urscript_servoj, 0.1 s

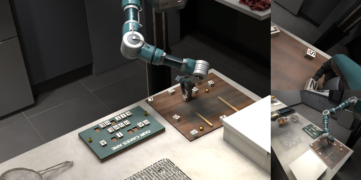R joints 64 20 -95 78 98 -94 -127, 409 -33 39, 1 0 -100, -100 -9 -1, 12, tips 15 27 124, 16 65 125, 6 44 70, -10 40 62, -21 39 56. Torso joints 889. Base. Camera 1990 -693 1268, -80 21 -57, 30 95 -7
servoj([1.1104, 0.3565, -1.6560, 1.3622, 1.7031, -1.6321, -2.2165])
rq_move(223)
set_thumb([0.015, 0.027, 0.124])
set_index([0.016, 0.065, 0.125])
set_middle([0.006, 0.044, 0.070])
set_ring([-0.010, 0.040, 0.062])
set_little([-0.021, 0.039, 0.056])
set_torso([0.889])
set_base([0.000, 0.000, 0.0000])

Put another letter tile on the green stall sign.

servoj([1.1514, 0.4057, -1.6367, 1.4376, 1.7494, -1.6464, -2.1518])
rq_move(255)
set_thumb([0.016, 0.040, 0.121])
set_index([0.017, 0.053, 0.122])
set_middle([0.006, 0.044, 0.067])
set_ring([-0.010, 0.040, 0.059])
set_little([-0.021, 0.039, 0.054])
set_base([0.000, 0.000, 0.0002])
